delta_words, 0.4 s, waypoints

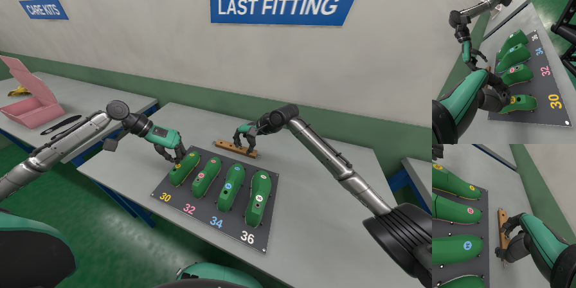R 105 415 409, -2 100 -3, -60 1 80, 38, tips 15 21 124, 24 73 126, 7 73 125, -10 40 66, -21 39 60. L -149 389 328, 6 100 4, -100 6 4, 3, tips 16 -37 124, 24 -55 125, 6 -54 125, -10 -43 56, -22 -41 51. Base. Camera 1356, -1 69 72, 100 1 0

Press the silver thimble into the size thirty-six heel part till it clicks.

R right 4 down 43 away 66 tipaway 1 cw 15 tipright 1 open 1i500500500m500501500r500500499l500500500 L left 10 down 12 near 11 tipnear 1 cw 1 close 3t501494498i499505498m500501499r500500500l500500500 B500500500
